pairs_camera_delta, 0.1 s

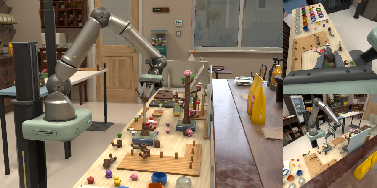R 17 10 1514, -34 77 -55, -90 -8 44, 27. Camera 526, 0 -98 -19

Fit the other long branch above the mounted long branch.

position x=+0 y=+42 z=+9 rotation rx=+0.5 ry=+0.1 rz=-0.1 grip=-5
